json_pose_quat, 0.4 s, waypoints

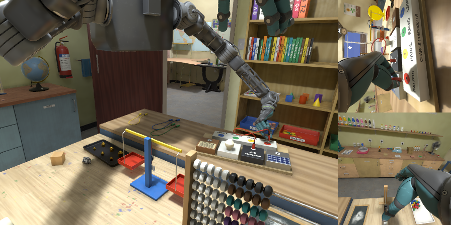R 616 -205 566, 10 44 -89, 98 -19 1, 96, tips 15 -12 123, 21 106 124, 4 106 125, -13 107 122. L 429 480 84, 65 -25 -72, 36 93 0, 1, tips 14 -35 125, 16 -57 126, 7 -44 63, -10 -42 56. Base. Camera 801 -549 539, -69 64 -33, 68 74 2
{"right": {"position": [0.616, -0.205, 0.566], "rotation": [0.140, -0.750, -0.621, -0.182], "gripper": 0.096, "thumb": [0.015, -0.012, 0.123], "index": [0.021, 0.106, 0.124], "middle": [0.004, 0.106, 0.125], "ring": [-0.013, 0.107, 0.122]}, "left": {"position": [0.429, 0.480, 0.084], "rotation": [0.368, 0.172, 0.911, -0.070], "gripper": 0.001, "thumb": [0.014, -0.035, 0.125], "index": [0.016, -0.057, 0.126], "middle": [0.007, -0.044, 0.063], "ring": [-0.010, -0.042, 0.056]}, "base": [0.000, 0.000, 0.000]}

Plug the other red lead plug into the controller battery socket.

{"right": {"position": [0.616, -0.205, 0.565]}, "left": {"rotation": [0.367, 0.171, 0.912, -0.068], "gripper": 0.000, "thumb": [0.017, -0.055, 0.118], "index": [0.019, -0.038, 0.118]}}
